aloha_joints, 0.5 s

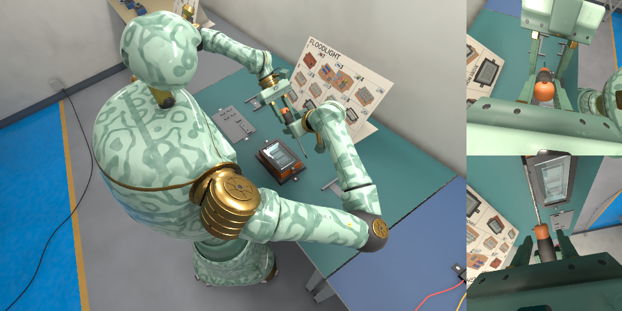R joints 61 36 -61 116 105 -82 3, 409 -14 204, 0 66 -75, -100 0 0, 48. L joints 92 44 -95 118 111 -49 -10, 410 21 227, 1 -71 -71, -100 0 -1, 33. Torso joints 348. Base. Camera 36 -443 855, 17 57 -81, 84 -51 -18
[1.603, 0.763, -1.653, 2.061, 1.945, -0.847, -0.174, 0.30, 1.070, 0.620, -1.059, 2.032, 1.827, -1.429, 0.051, 0.44, 0.348, 0.000, 0.000, 0.000]

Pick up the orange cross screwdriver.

[1.694, 0.770, -1.725, 2.161, 1.713, -0.842, 0.237, 0.21, 1.194, 0.873, -1.036, 2.136, 2.080, -1.579, 0.057, 0.44, 0.348, 0.000, 0.000, 0.000]
